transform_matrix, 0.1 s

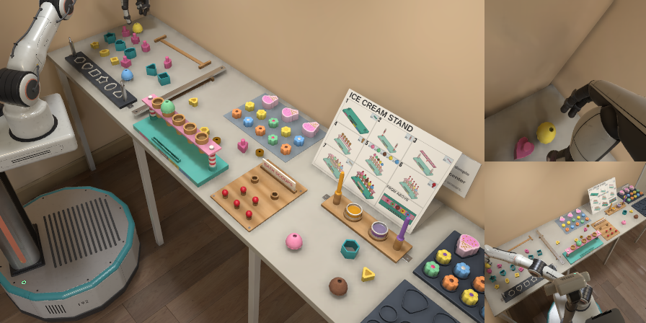R 640 649 95, 0 -1 -100, 82 58 -1, 84, tips 22 14 177, 34 119 178, 9 119 178, -14 57 94, -30 55 84. Base. Camera 189 -1514 1204, 30 64 -70, 90 -43 0
matrix: -0.576 0.817 -0.002 0.640 0.817 0.576 -0.011 0.649 -0.008 -0.008 -1.000 0.095; gripper: 0.084; thumb: 0.022 0.014 0.177; index: 0.034 0.119 0.178; middle: 0.009 0.119 0.178; ring: -0.014 0.057 0.094; little: -0.030 0.055 0.084
base: 0.000 0.000 0.000

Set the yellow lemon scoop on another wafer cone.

matrix: -0.575 0.818 0.005 0.643 0.818 0.575 0.000 0.657 -0.003 0.005 -1.000 0.083; little: -0.030 0.056 0.084
